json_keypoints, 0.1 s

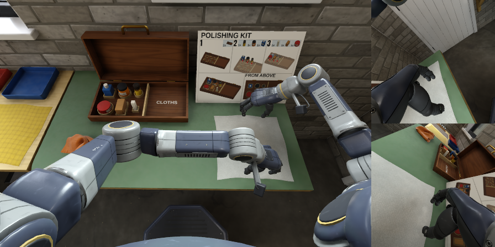R 514 -281 69, 0 0 -100, 20 98 0, 62, tips 15 9 124, 24 85 125, 7 87 125, -10 40 66, -22 39 59. L 279 -251 69, 0 1 -100, -10 100 0, 68, tips 15 -6 125, 23 -88 125, 7 -91 125, -10 -40 66, -21 -39 60. Base. Head 0 59. Camera 102 -2 676, 52 0 -86, 0 -100 0
{"right": {"points": [514.4, -281.0, 188.6, 505.8, -321.0, 68.6, 522.1, -240.6, 68.7], "thumb": [15.3, 8.9, 124.2], "index": [23.8, 85.2, 125.1], "middle": [6.6, 86.6, 125.1], "ring": [-10.4, 40.1, 65.7], "little": [-21.5, 39.4, 59.2]}, "left": {"points": [278.7, -251.7, 189.0, 274.7, -207.3, 69.2, 283.1, -294.9, 68.8], "thumb": [15.0, -6.4, 124.6], "index": [23.2, -88.1, 125.3], "middle": [6.6, -90.9, 125.3], "ring": [-9.6, -40.4, 65.5], "little": [-21.4, -39.4, 59.6]}, "base": [0.0, 0.0, 0.000], "head": [-0.001, 1.025]}

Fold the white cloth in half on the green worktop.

{"right": {"points": [523.2, -274.0, 165.2, 514.9, -315.0, 45.1, 531.5, -232.7, 45.2], "thumb": [15.3, 6.9, 124.2], "index": [23.8, 85.1, 125.1], "middle": [6.7, 86.9, 125.1], "ring": [-10.7, 40.2, 65.9], "little": [-21.4, 39.5, 59.2]}, "left": {"points": [288.8, -259.7, 165.8, 285.1, -217.5, 45.8, 293.2, -301.5, 45.8], "thumb": [15.0, -8.4, 124.7], "index": [23.3, -86.2, 125.5], "middle": [6.6, -88.4, 125.3], "ring": [-9.6, -40.4, 64.9], "little": [-21.3, -39.4, 58.9]}, "base": [0.0, 0.1, 0.000]}
